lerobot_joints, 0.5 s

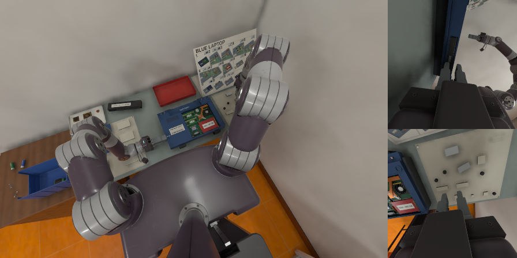R joints 42 32 50 62 0 37 -42, 387 -475 139, 0 0 -100, 0 -100 0, 24. L joints 8 85 29 75 -97 -82 80, 337 10 50, 1 -99 -11, 0 -11 99, 16. Torso joints 814. Base. Camera -3 -19 862, 37 -16 -91, -40 -92 0
{"right_j1.pos": 41.6, "right_j2.pos": 31.5, "right_j3.pos": 49.9, "right_j4.pos": 61.6, "right_j5.pos": 0.2, "right_j6.pos": 36.9, "right_j7.pos": -41.9, "right_grip.pos": 25, "left_j1.pos": 8.4, "left_j2.pos": 85.4, "left_j3.pos": 29.1, "left_j4.pos": 75.3, "left_j5.pos": -96.7, "left_j6.pos": -82.5, "left_j7.pos": 80.0, "left_grip.pos": 17, "t1.pos": 813.8, "forward.pos": 0.0, "left.pos": 0.0, "turn_left.pos": 0.0}

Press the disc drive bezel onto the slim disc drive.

{"right_j1.pos": 41.6, "right_j2.pos": 31.3, "right_j3.pos": 50.0, "right_j4.pos": 61.7, "right_j5.pos": 0.2, "right_j6.pos": 36.8, "right_j7.pos": -41.9, "right_grip.pos": 25, "left_j1.pos": 17.5, "left_j2.pos": 78.3, "left_j3.pos": 33.4, "left_j4.pos": 82.0, "left_j5.pos": -98.0, "left_j6.pos": -78.3, "left_j7.pos": 69.8, "left_grip.pos": 66, "t1.pos": 813.9, "forward.pos": 0.1, "left.pos": -0.9, "turn_left.pos": -0.1}
